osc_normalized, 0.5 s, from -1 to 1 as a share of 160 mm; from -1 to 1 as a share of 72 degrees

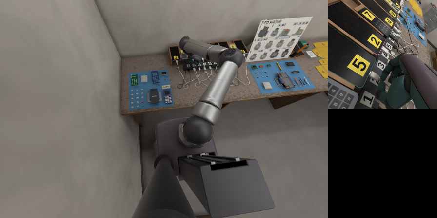R 654 -193 69, 0 0 -100, 0 -100 0, 0, tips 18 37 106, 19 53 108, 6 43 74, -10 40 66, -22 39 59. Base. Camera -1 145 792, 36 -5 -93, -13 -99 0

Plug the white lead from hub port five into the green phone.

[0.039, 0.005, 0.004, 0.000, 0.000, 0.000, 1.00, -0.002, 0.020, -0.006, 0.002, -0.016, -0.008, 0.000, 0.000, 0.000, 0.000, 0.000, 0.000, 0.000, 0.000, 0.000, 0.000, 0.000, 0.000]
